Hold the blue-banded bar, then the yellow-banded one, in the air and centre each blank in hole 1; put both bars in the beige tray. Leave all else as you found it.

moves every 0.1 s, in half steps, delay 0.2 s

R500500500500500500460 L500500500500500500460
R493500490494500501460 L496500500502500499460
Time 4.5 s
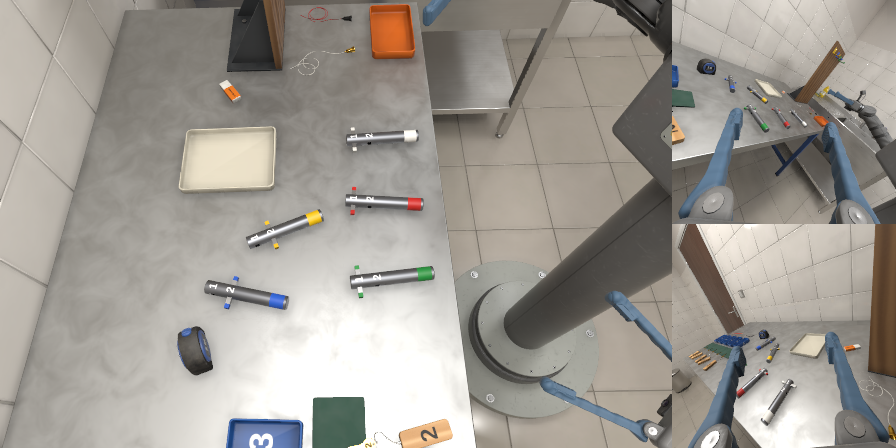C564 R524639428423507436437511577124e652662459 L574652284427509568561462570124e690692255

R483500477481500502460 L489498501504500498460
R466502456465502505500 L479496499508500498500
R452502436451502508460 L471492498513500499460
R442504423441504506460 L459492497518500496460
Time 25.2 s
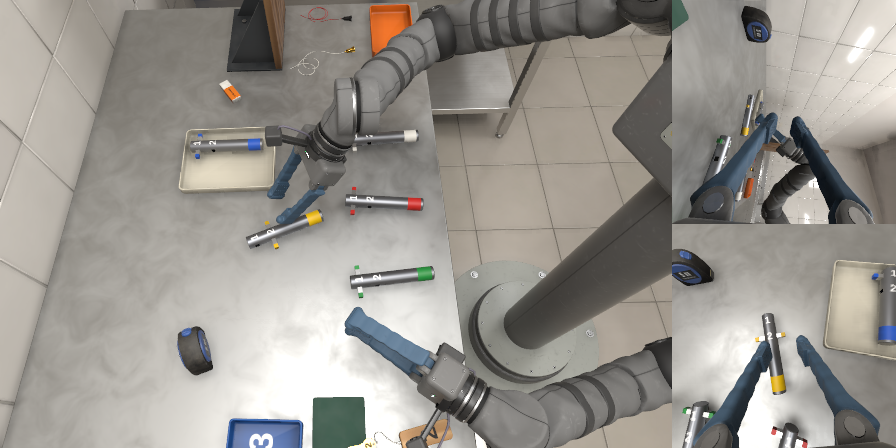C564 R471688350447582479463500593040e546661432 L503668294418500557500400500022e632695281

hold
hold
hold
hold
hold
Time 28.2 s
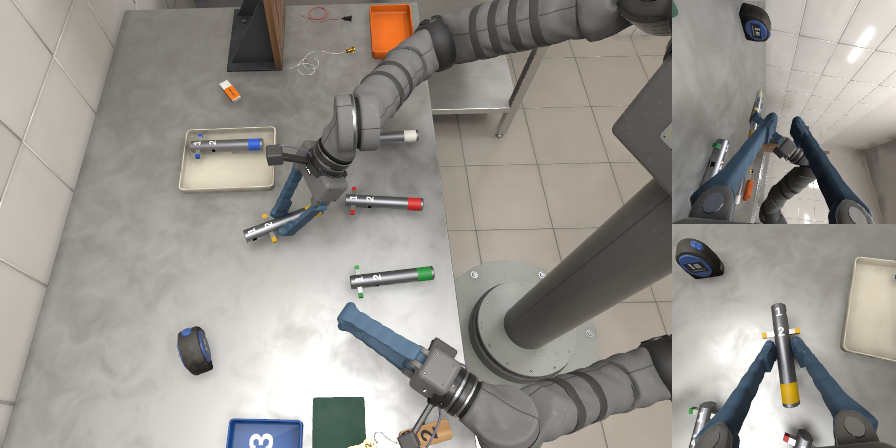C564 R471688344448582478460500592024e545662427 L499668297418500557500400500022e629694282

R526426433500496500500 L399500572e423454501
R523442441500496500500 L414502561e433458498
R514460460 L440502541e454468495
R509476478 L467502524e474482497
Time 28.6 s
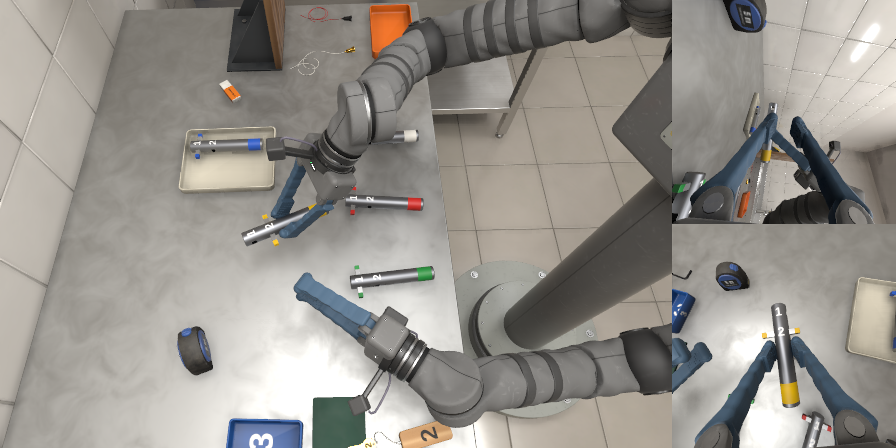C564 R475674335448583477459499591024e538657419 L482668309418499558501400500022e616687283

L486500509
hold
hold
L500500500
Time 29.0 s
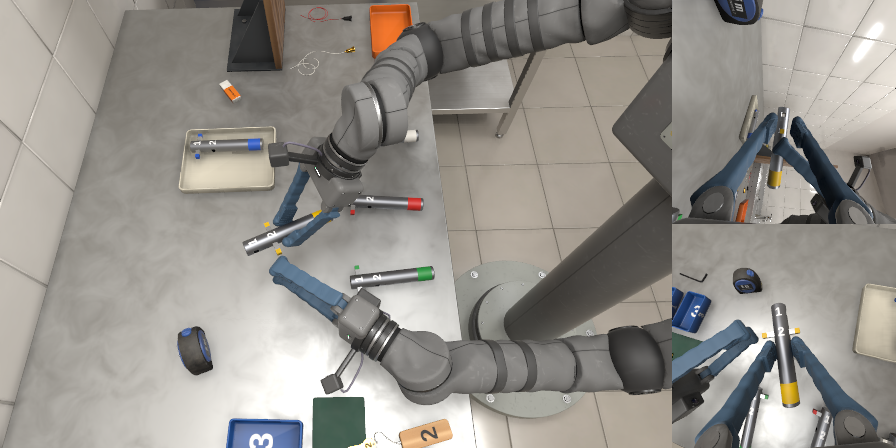C564 R477669330449583476457499590024e536655414 L474669315418500557500400500022e610683282

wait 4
L498498510
L494498520
L489498529
L486498531e487492506
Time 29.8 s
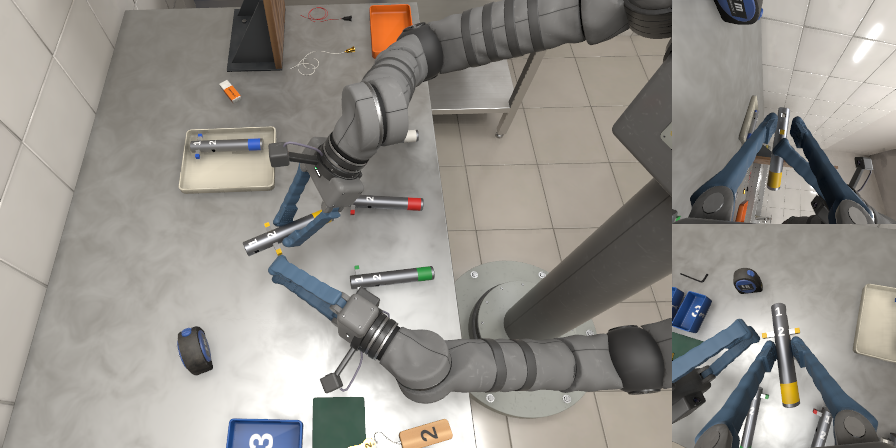C564 R477669330449583476457499590024e536655414 L474669315418500557500400500022e610683282

L488498526e490492498
L492500517e493494490
hold
L499500503
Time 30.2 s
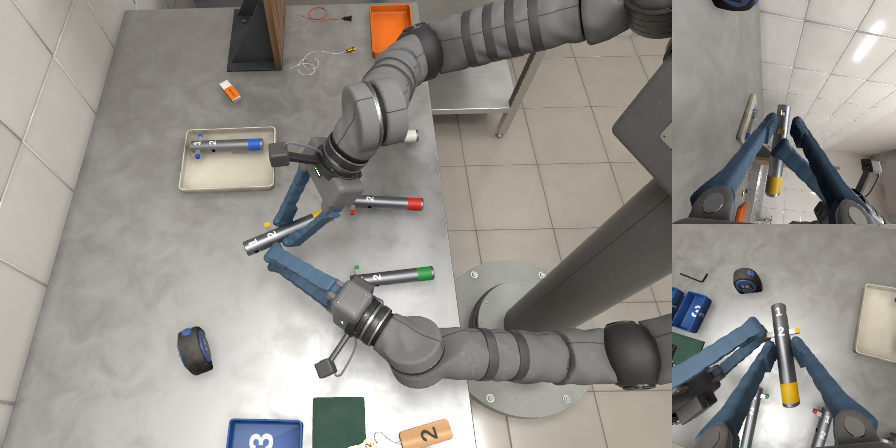C564 R477669330449583476457499590024e536655414 L472668320418500557500400500022e608682284

hold
hold
hold
L500500500500500500478
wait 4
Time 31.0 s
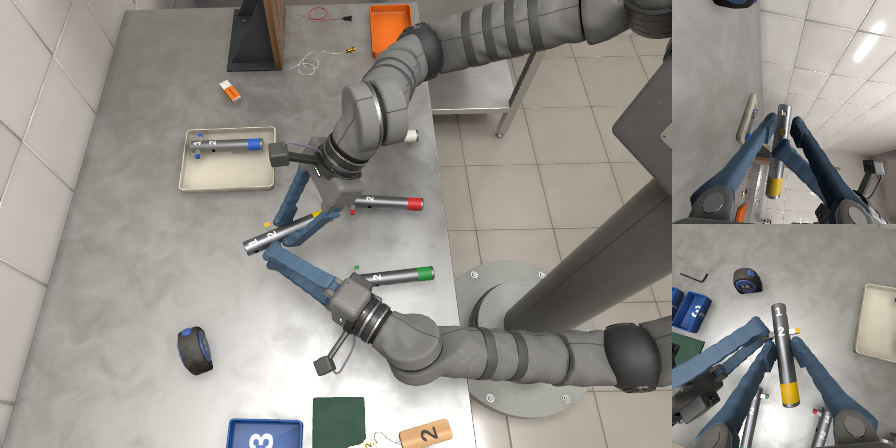C564 R477669330449583476457500590024e536655414 L471668321418500557500400500022e608681283

hold
L504500494
L508500485
L515500471
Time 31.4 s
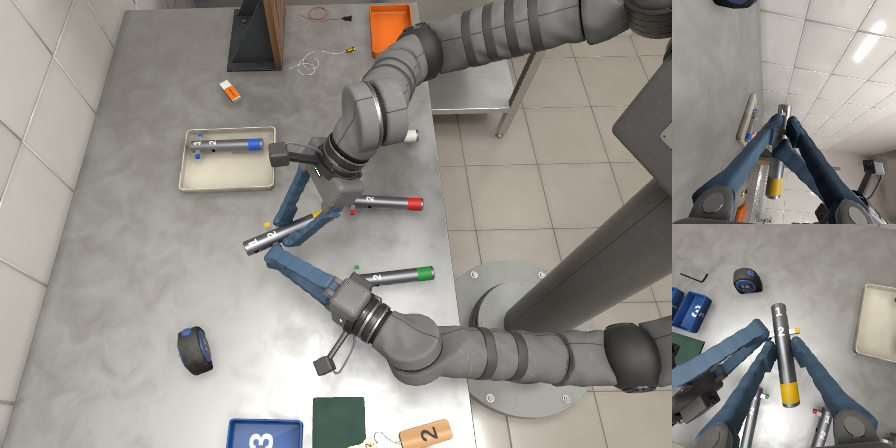C564 R477669330449583476457500590024e536655414 L471668321418500557500400500007e607681283

L522500457
L524500453
L522500457
L516500468
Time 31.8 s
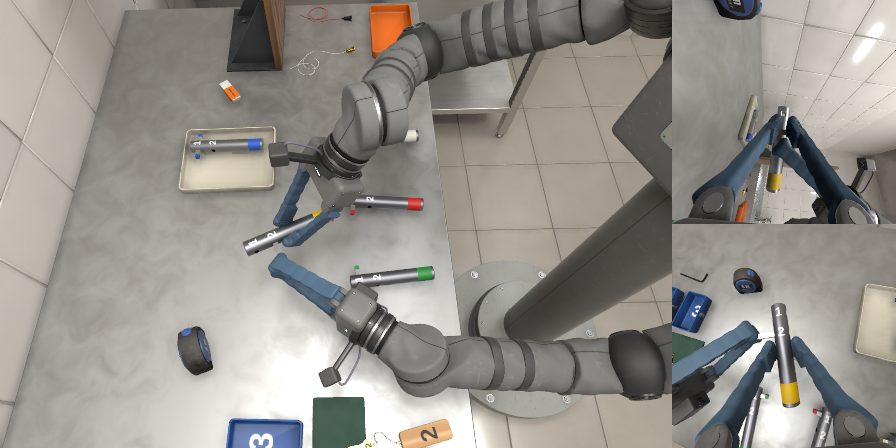C564 R477669330449583476457500590024e536655414 L474668316418500557500400500007e609682280

L509500478
L499500483
L485498483
L472498482
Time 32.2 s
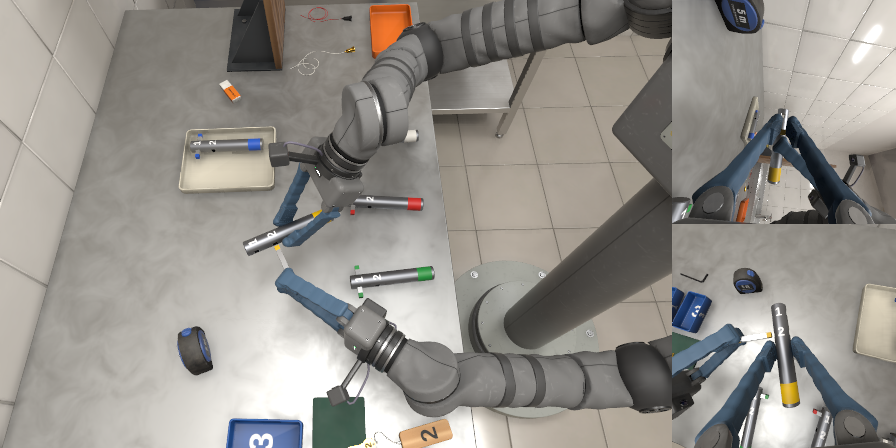C564 R477669330449583476457500590024e536655414 L476669310418500557500400500007e612684276

L461500483
L463500487
L472500493
L484500499
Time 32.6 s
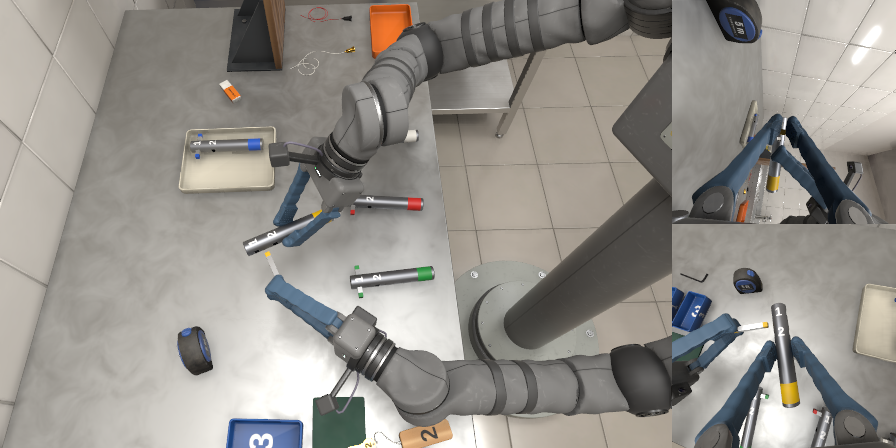C564 R477669330449583476457499590024e536655414 L472668307418500557500400500007e609681275

L493500503
L496500506
L497500508
L497500508
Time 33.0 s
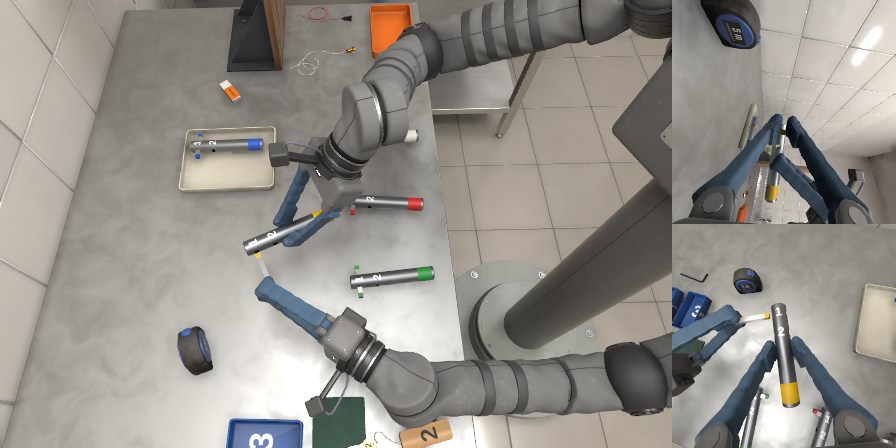C564 R477669330449583476457499590024e536655414 L469668307418500557500400500007e605679275

L495500509
L497498508
hold
hold
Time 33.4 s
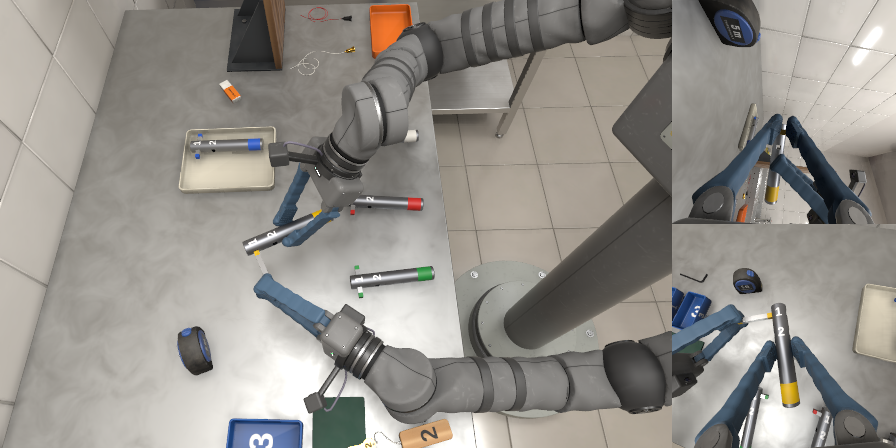C564 R477669330449583477458499591024e536655414 L468669308418500557500400500007e605678276

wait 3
L497500508
L492500517
L487500528
L483500534
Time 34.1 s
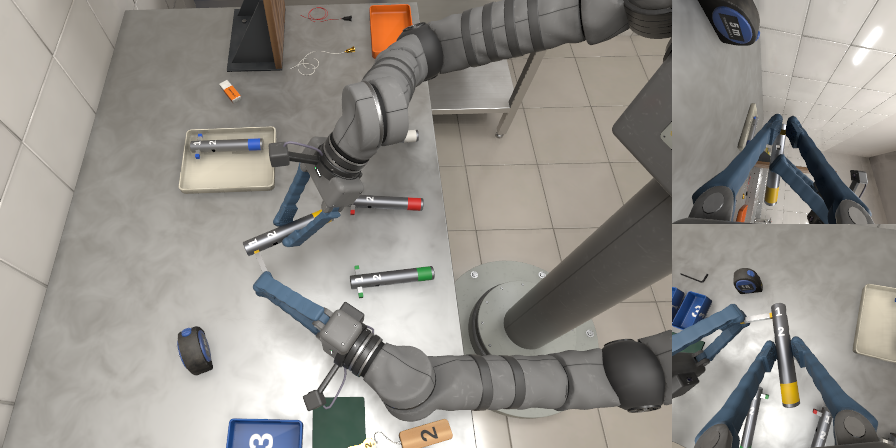C564 R477669330449583476457500590024e536655414 L468668309418500557500400500007e604678276

L484500536
R500498500 L485500534
L490500525
L493500514
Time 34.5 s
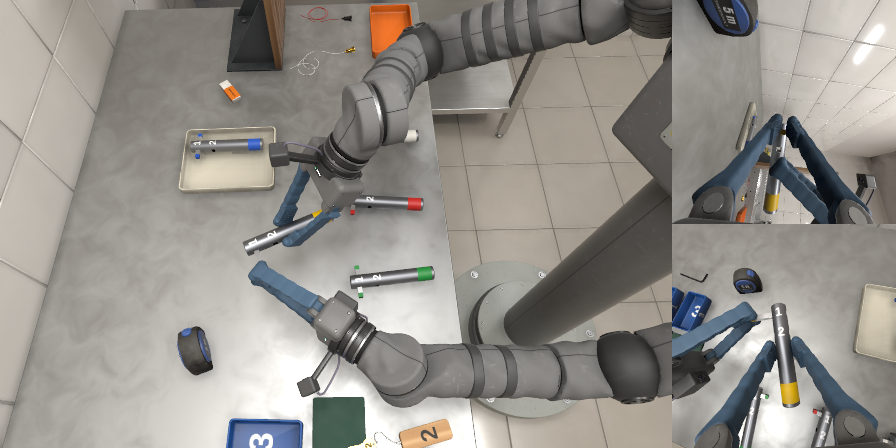C564 R477669330449583476457499590024e536655414 L465668314418500557500400500007e602676279

hold
L499498503
hold
hold
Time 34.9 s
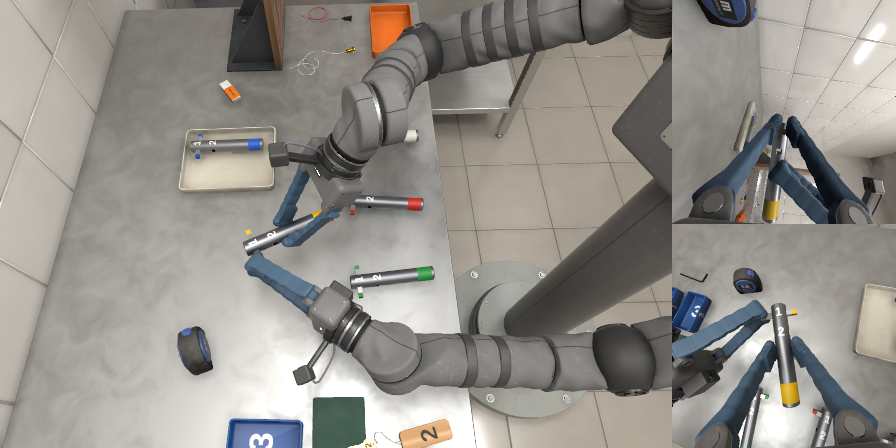C564 R477669330449583476457499590024e536655414 L464668317418500557500400500007e601675281

hold
hold
hold
L500500500500500500515
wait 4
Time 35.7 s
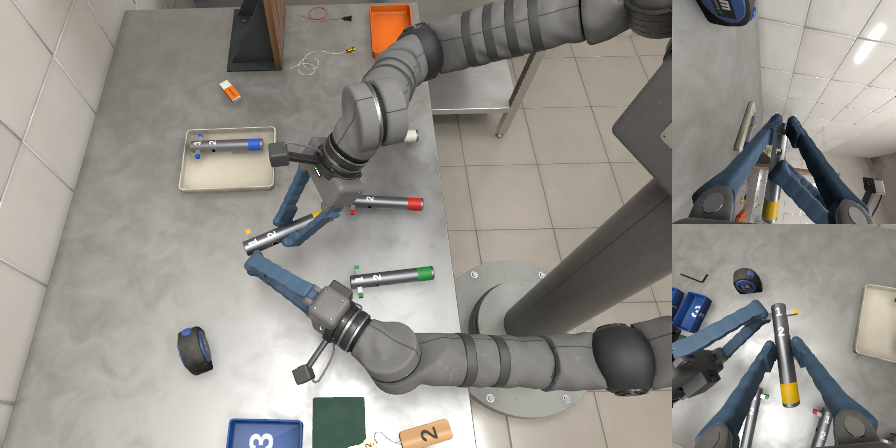C564 R477669330449583476457500590024e536655414 L464668318418500557500400500012e601675281

hold
L506500493
L511500477
R494498510498502501500 L526500457e524520480
R480502527500506500500 L543500440
R461508554500512500500 L565502436
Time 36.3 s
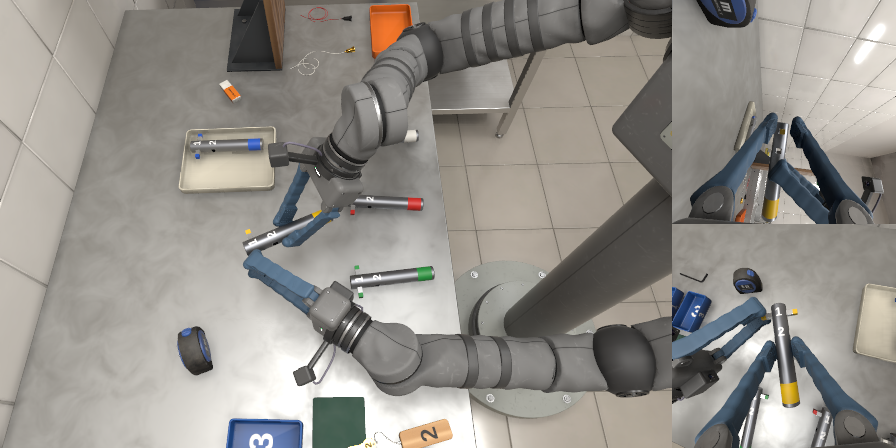C564 R477669330449583476457500590024e536655414 L464668317418500557500400500022e601676280

R444514577500518500500e511502537 L586500444
R431520594500522500500 L603500456
R425522604500526500500 L610498466
R421522605500526500500 L602500472
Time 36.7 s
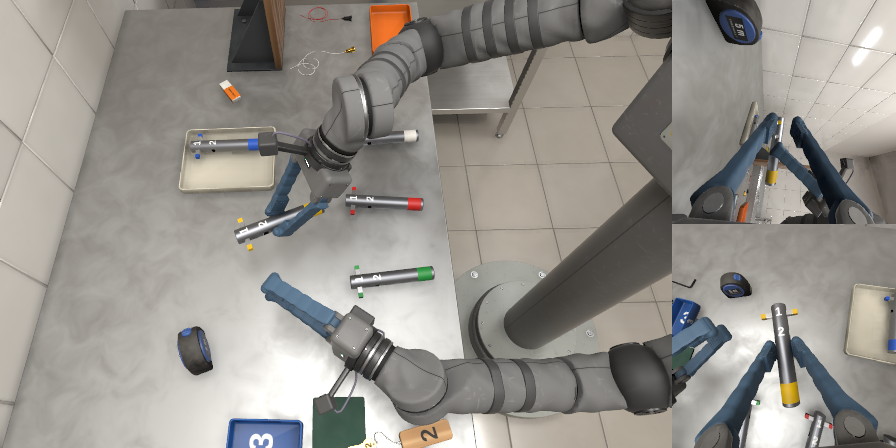C564 R471670336448583479462500593024e537655418 L474669307418501557500400500022e610682274

R421520605501526502500 L585500478
R423522605501526502500 L559500485
R424524606501526502500e507496525
R428530600500524500500
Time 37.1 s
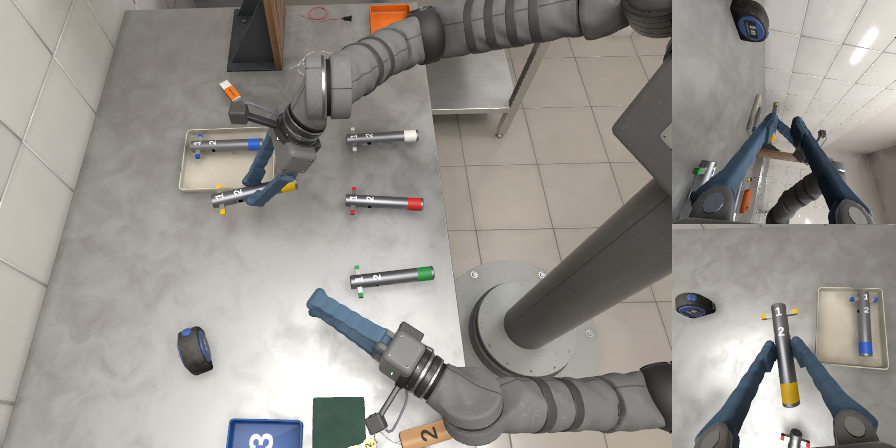C564 R459675354446583486476500597024e539654425 L490669301417501556500400501022e625690269

R431540594501524502500
R445550577501520502500
R466556549
R483546526
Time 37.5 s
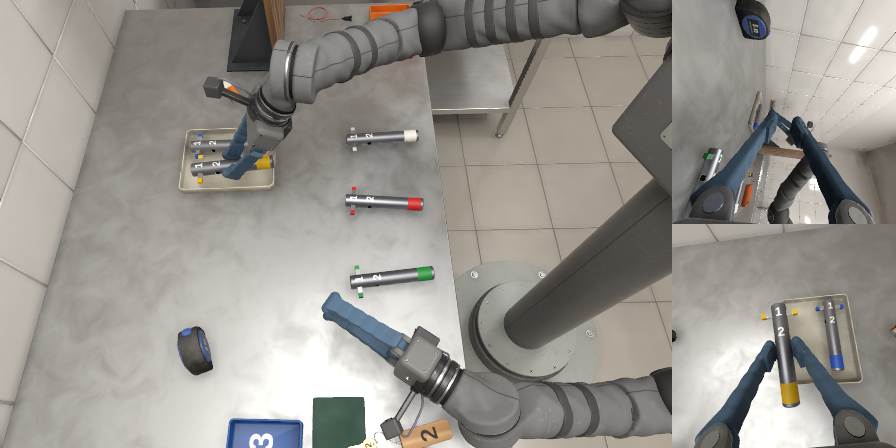C564 R446680371445583495490500600024e540653428 L494669300418500557500400500022e628692268

R495528509
hold
hold
hold
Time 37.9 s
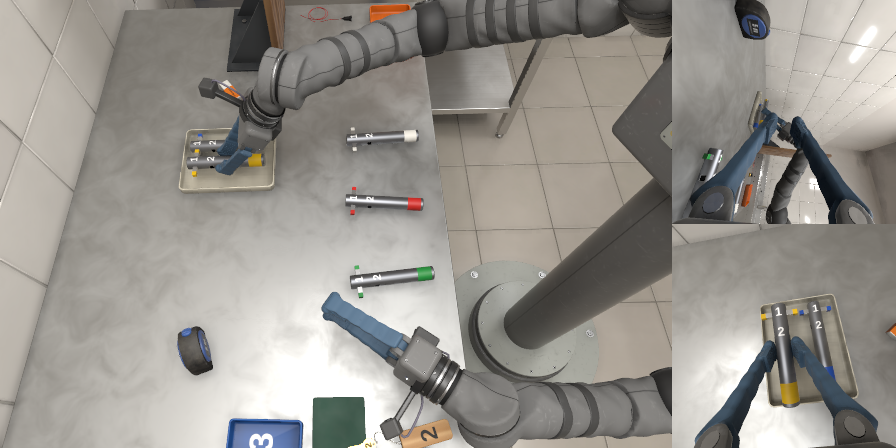C564 R441688377444583498496499600024e541655430 L494669300418500557500400500022e628692268

hold
R503510496500502500500
R504524494
R504536494
R503538496
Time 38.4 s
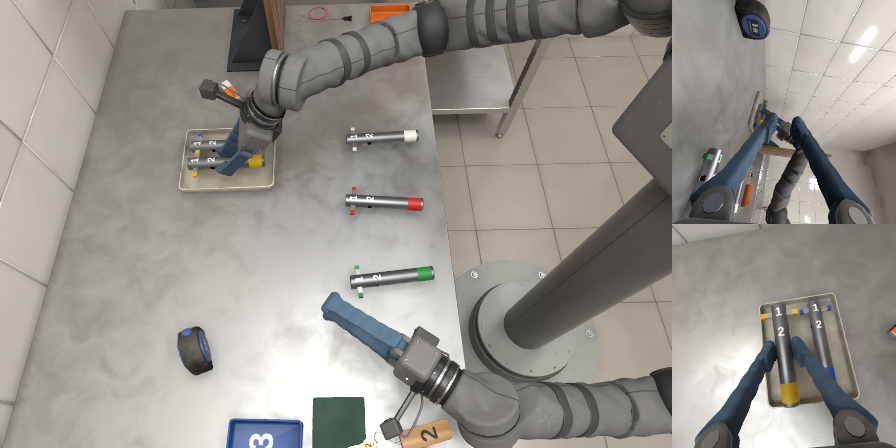C564 R441689377444583498496500600024e541655430 L494669300418500557500400500022e628692268

R502528499
R502518499
hold
hold
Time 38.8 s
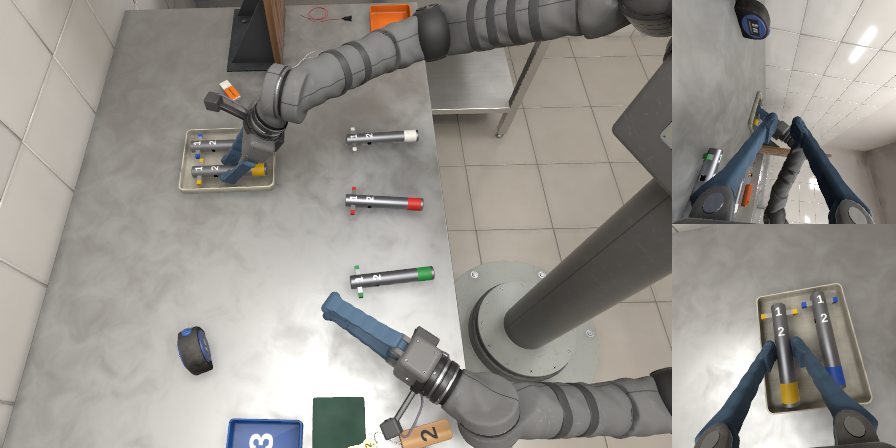C564 R442695377444583498496499600024e542657429 L494669300418500557500400500022e628692268

hold
hold
R501500502500500500516
hold
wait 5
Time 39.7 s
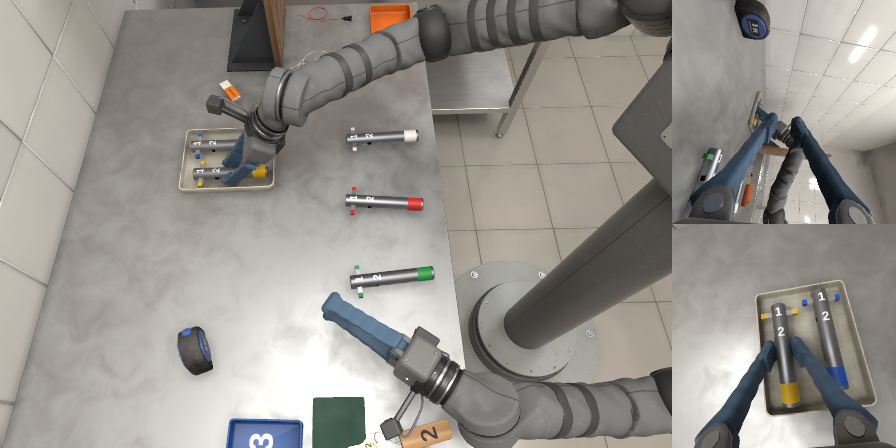C564 R442697376444583498496500600024e543658429 L494669300418500557500400500022e628692268

hold
hold
hold
R499488498
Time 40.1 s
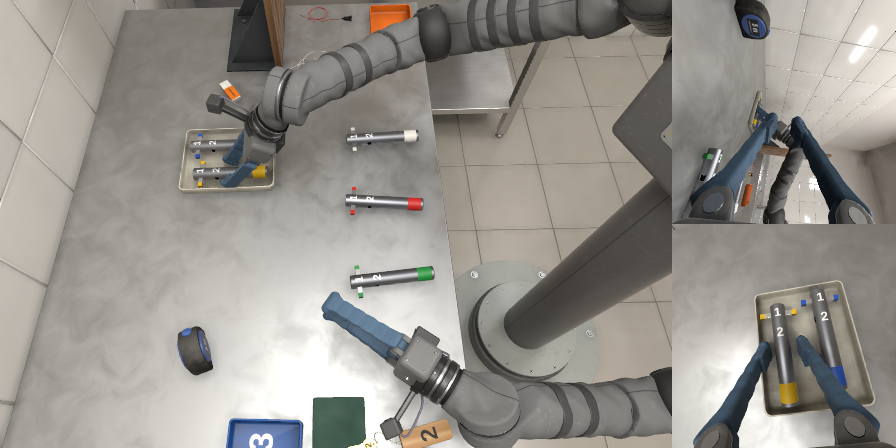C564 R442697377444583498496499600040e543658429 L494669300418500557500400500022e628692268

R499468498
R504438498
R511412499
R522396501
R538388500e488470512
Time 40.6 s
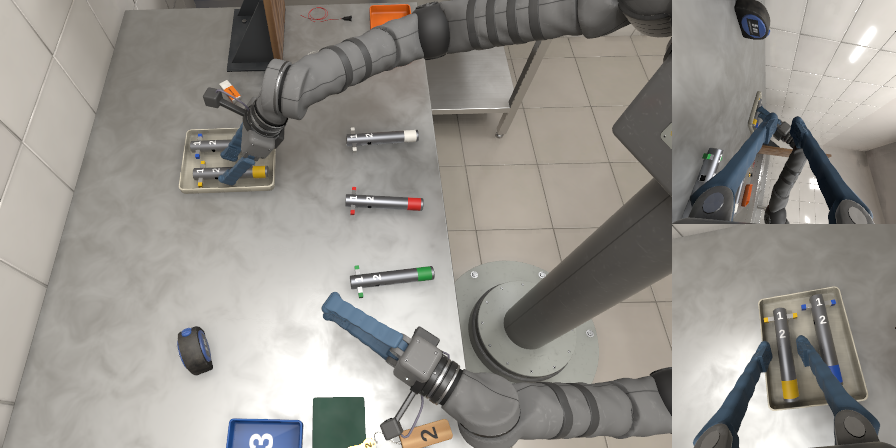C564 R442691377444583498496499600040e542656429 L494669300418500557500400500022e628692268

R547396502
R546414503
R535442504
R519468502
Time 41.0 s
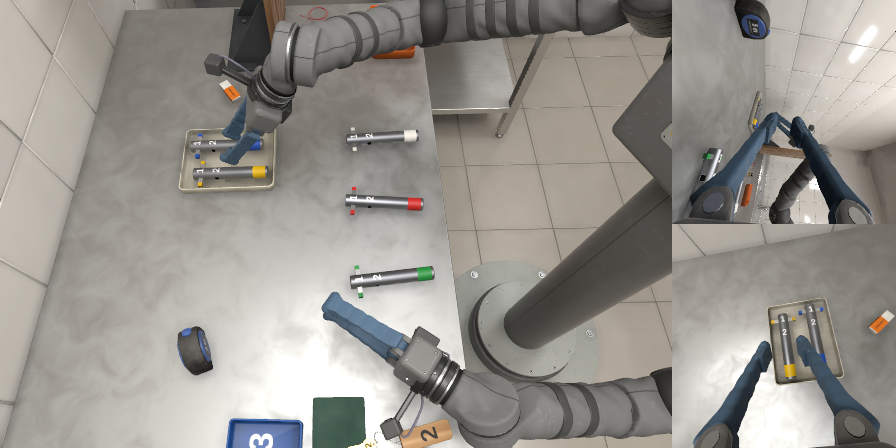C564 R448673377443582498496500600040e540651432 L494669300418500557500400500022e628692268

hold
hold
hold
hold
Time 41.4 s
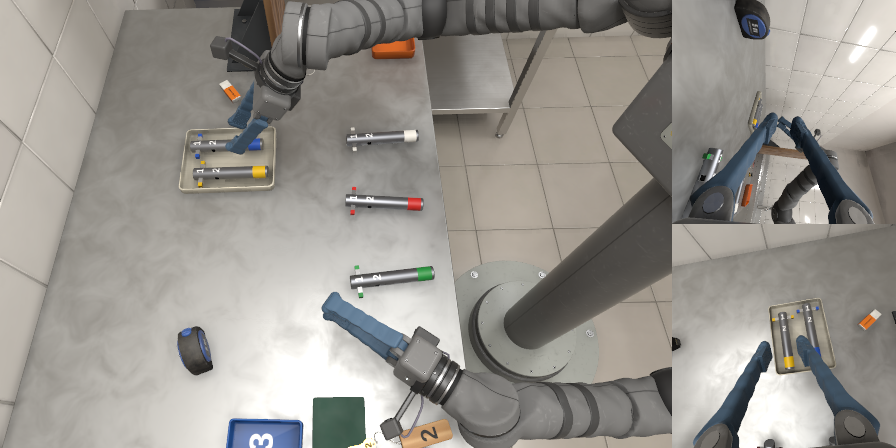C564 R452667377444583498496500600040e540649434 L494669300418500557500400500022e628692268

hold
hold
hold
hold
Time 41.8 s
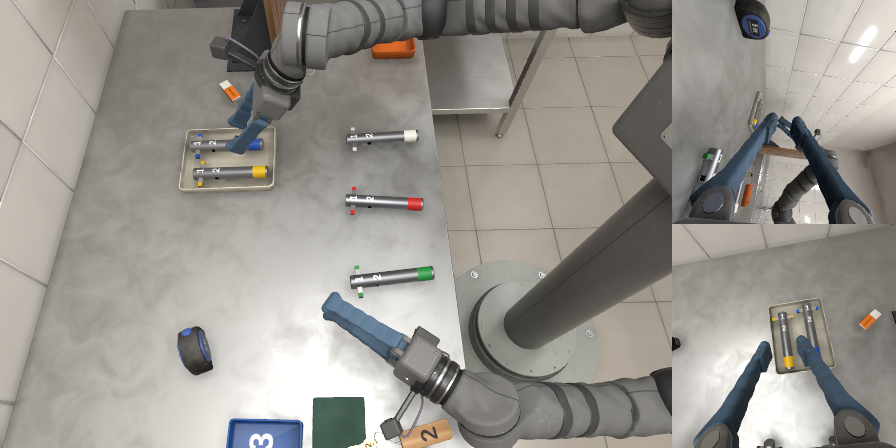C564 R452667377444583498496500600040e540649434 L494669300418500557500400500022e628692268

hold
hold
hold
hold
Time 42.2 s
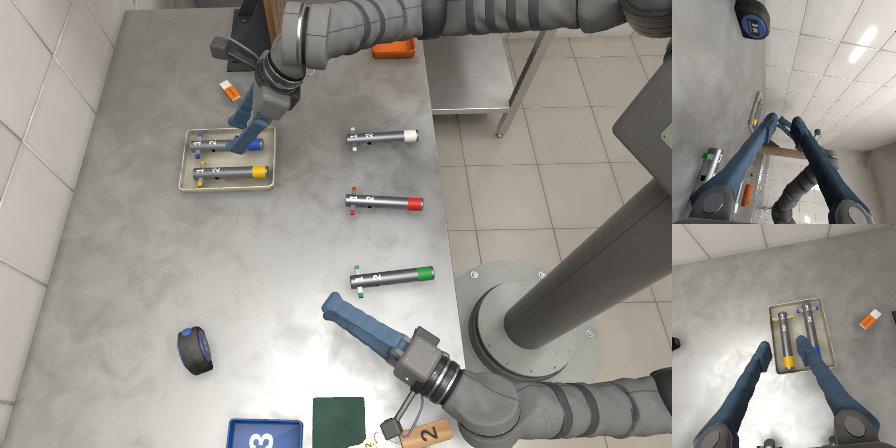C564 R452667377444583498496500600040e540649434 L494669300418500557500400500022e628692268

done
